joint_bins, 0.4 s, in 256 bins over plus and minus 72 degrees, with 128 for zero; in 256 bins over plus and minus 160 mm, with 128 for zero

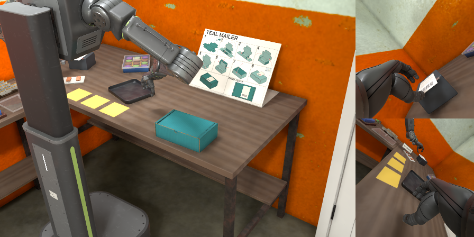R joints 13 64 -57 124 60 -31 -23, 319 -139 128, 5 13 -99, 35 93 14, 50, tips 13 8 104, 17 70 105, 4 71 105, -11 72 102, -23 73 92. L joints -8 65 -39 79 103 45 -24, 451 533 112, 67 22 -71, -67 -23 -70, 29, tips 13 -18 105, 20 -60 106, 5 -60 105, -9 -33 56, -18 -33 50. Torso joints 840. Base. Camera -824 -1131 879, 69 51 -51, 57 -82 -3

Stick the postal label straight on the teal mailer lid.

128 128 128 128 128 128 128 159 128 128 128 128 128 128 128 128 128 128 128 128 128 128 128 128 128 128 128 128 128 128 81 128 126 128 128 129 128 128 128 128 129 128 127 128 128 127 128 128 128 128
